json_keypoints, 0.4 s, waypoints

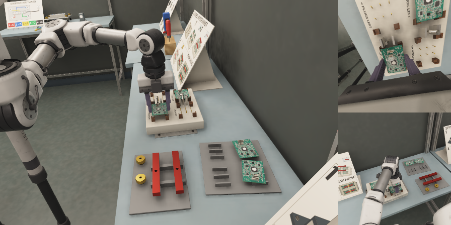R 602 181 64, 1 0 -100, 100 3 1, 51. Base. Camera 625 -538 474, 1 86 -52, 99 -6 -8
{"arm": {"points": [601.3, 180.5, 184.1, 566.7, 180.1, 63.9, 637.8, 181.9, 64.4]}, "base": [0.0, 0.0, 0.000]}

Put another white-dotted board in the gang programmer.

{"arm": {"points": [601.4, 180.5, 175.7, 570.7, 180.3, 55.5, 633.9, 181.9, 56.0]}, "base": [-0.2, 0.1, 0.000]}
